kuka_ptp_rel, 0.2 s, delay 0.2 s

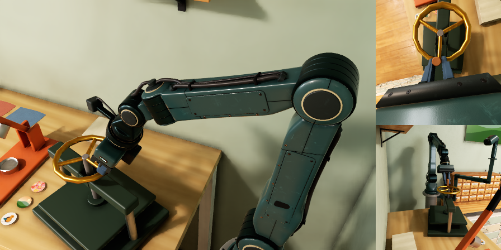R joints -44 -9 128 0 34 0, 260 248 259, 34 32 -89, 68 -73 0, 18. Camera -295 286 843, 69 -29 -66, -39 -92 0

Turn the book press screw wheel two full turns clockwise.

PTP_REL {A1 -0.09, A2 -1.56, A3 -4.94, A4 0.06, A5 6.50, A6 0.07}
GRIP(93.2)
